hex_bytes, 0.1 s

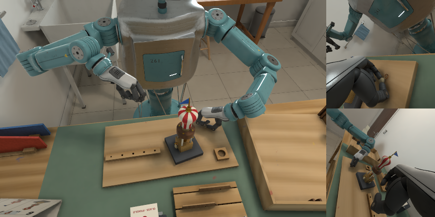R -102 485 450, 22 97 -14, 82 -26 -50, 13, tips 17 27 106, 17 67 108, 6 44 74. L 163 658 461, -19 98 -9, 91 14 -38, 4, tips 17 -32 106, 18 -58 108, 6 -44 73. Base. Camera 668, -1 76 65, 100 1 0

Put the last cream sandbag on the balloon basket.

800800800800800800DB2800800800800800800800800800800800800800800800FE08017EA80C80380F809800800800800800800
